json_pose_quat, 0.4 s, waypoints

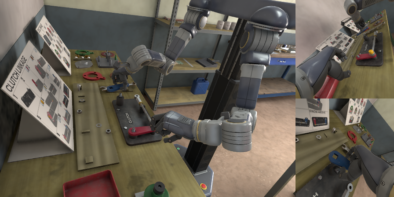R 524 -79 86, 1 -2 -100, 36 -93 2, 18, tips 17 23 107, 17 68 108, 6 45 62, -10 43 56, -22 42 50. L 477 310 128, 26 -39 -89, -50 73 -46, 40, tips 15 -19 124, 24 -74 125, 6 -75 125, -10 -40 66, -22 -40 59. Base. Camera 741 694 527, -38 -77 -51, -92 36 15
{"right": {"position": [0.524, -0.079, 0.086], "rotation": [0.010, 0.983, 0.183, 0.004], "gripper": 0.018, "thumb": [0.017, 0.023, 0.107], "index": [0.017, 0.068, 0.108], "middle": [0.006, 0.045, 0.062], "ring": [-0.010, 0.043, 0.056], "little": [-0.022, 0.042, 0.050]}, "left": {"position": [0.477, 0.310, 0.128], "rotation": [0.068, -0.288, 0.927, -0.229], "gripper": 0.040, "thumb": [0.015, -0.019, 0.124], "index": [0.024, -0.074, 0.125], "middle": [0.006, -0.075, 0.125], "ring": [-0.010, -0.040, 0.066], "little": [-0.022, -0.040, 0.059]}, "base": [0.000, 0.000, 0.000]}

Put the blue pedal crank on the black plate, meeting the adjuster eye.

{"right": {"position": [0.492, -0.065, 0.083], "rotation": [0.009, 0.998, 0.066, 0.003], "gripper": 0.003, "thumb": [0.017, 0.033, 0.103], "index": [0.019, 0.056, 0.102], "ring": [-0.010, 0.044, 0.056], "little": [-0.021, 0.042, 0.050]}, "left": {"thumb": [0.015, -0.020, 0.124], "middle": [0.006, -0.076, 0.125], "little": [-0.021, -0.040, 0.059]}}
